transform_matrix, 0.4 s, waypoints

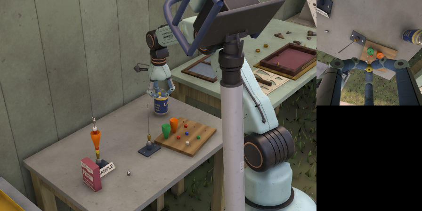R 561 -86 233, 1 0 -100, 9 -100 0, 12, tips 0 -14 132, 12 7 133, -12 6 132. Base. Camera -591 917 1119, 65 -56 -52, -66 -75 -2
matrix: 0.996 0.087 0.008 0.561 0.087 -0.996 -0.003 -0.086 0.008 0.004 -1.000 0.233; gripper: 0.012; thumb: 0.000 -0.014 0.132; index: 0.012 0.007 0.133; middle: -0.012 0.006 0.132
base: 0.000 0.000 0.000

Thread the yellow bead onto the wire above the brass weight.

matrix: 0.992 0.122 0.003 0.549 0.122 -0.992 0.001 -0.014 0.003 0.000 -1.000 0.249; gripper: 0.000; thumb: 0.000 -0.012 0.131; index: 0.009 0.005 0.131; middle: -0.010 0.004 0.131
